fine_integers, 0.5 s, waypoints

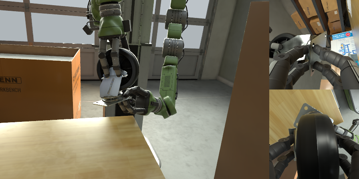R 541 -190 1018, 17 15 -97, -87 49 -8, 60, tips 18 -40 146, 18 36 146, -18 37 146, -18 -46 147. L 525 -165 915, 38 -85 38, 43 -20 -88, 0, tips 18 4 145, 18 -9 146, -18 -8 146, -18 5 145. Camera 1105 -303 1183, -89 27 -37, 26 96 8
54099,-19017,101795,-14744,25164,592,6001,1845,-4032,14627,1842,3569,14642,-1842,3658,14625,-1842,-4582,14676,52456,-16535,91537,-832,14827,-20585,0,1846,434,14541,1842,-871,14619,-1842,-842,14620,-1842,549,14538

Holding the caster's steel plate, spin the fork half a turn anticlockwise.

52865,-18698,101781,-19351,22001,-456,4536,1843,-818,13748,1842,-852,12867,-1842,-845,12862,-1842,297,13081,52392,-16433,91681,-802,14706,-20633,0,1843,-2076,12937,1842,3117,11630,-1842,3132,11628,-1842,-2964,11935
